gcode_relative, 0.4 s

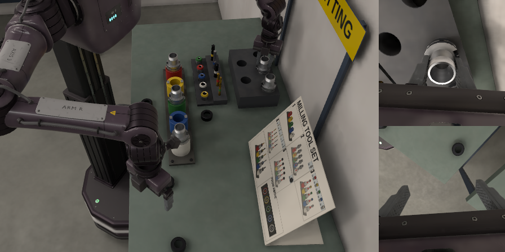R 454 -358 311, -1 0 -100, 98 -20 -1, 110. L 463 495 115, 0 -1 -100, 99 11 0, 39. Base. Camera 778 -721 1174, -31 55 -78, 87 49 -1

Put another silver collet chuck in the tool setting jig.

T1 G91 G1 X0.3 Y1.1 Z0.2
T2 G91 G1 X0.6 Y1.2 Z60.9 A0.0 B0.0 C0.0 S28.3
